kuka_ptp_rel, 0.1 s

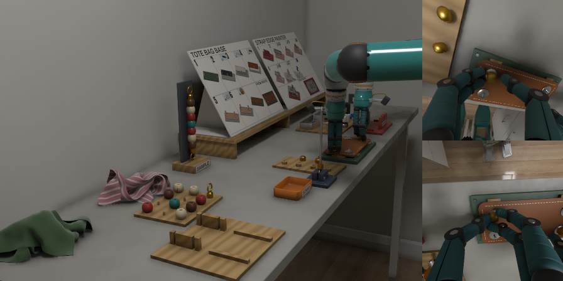R joints 69 65 -56 123 80 -88 -9, 387 -185 42, -1 6 -100, 17 98 6, 0, tips 0 -11 144, 12 13 146, -12 -4 139. L joints 100 31 -83 90 -91 72 -3, 457 -49 43, 1 -13 -99, 13 -98 13, 27, tips 0 23 145, 12 -22 146, -12 -22 146. Torso joints 455. Base. Camera 273 1489 484, 34 -90 -27, -94 -35 -3

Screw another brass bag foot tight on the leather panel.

R: PTP_REL {A1 0.85, A2 -0.66, A3 -0.57, A4 0.30, A5 0.01, A6 -1.60, A7 0.99}
R: SET_thumb({thumb_x 0.0, thumb_y -10.0, thumb_z 4.5})
R: SET_index({index_x 0.0, index_y 9.5, index_z 3.5})
R: SET_middle({middle_x 0.0, middle_y 1.5, middle_z 0.5})
L: PTP_REL {A1 0.02, A2 0.04, A3 -0.01, A4 0.14, A5 -0.04, A6 0.00, A7 0.12}
L: GRIP(28.6)
